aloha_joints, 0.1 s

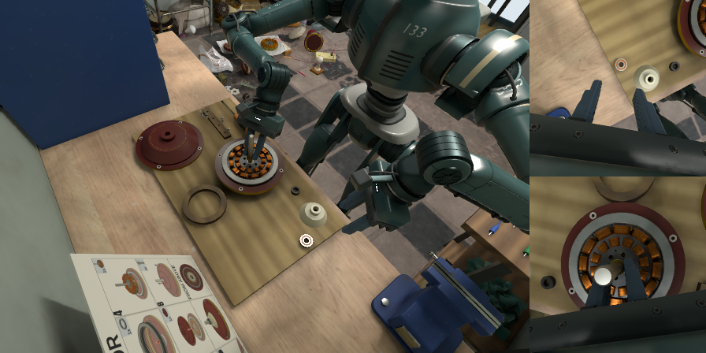R joints 66 29 -75 112 -129 84 52, 468 -36 83, 39 19 -90, 43 -90 -1, 19. L joints 61 65 -46 117 -96 92 7, 443 269 187, 26 -21 -94, -63 -78 0, 44. Torso joints 438. Base. Camera 750 355 667, -38 -43 -82, -82 57 8
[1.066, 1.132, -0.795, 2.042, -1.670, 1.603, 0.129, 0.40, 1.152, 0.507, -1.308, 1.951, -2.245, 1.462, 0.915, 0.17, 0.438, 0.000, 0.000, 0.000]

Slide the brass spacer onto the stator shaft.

[1.065, 1.131, -0.795, 2.041, -1.671, 1.603, 0.128, 0.40, 1.131, 0.505, -1.323, 1.936, -2.272, 1.439, 0.912, 0.09, 0.438, 0.000, 0.000, 0.000]
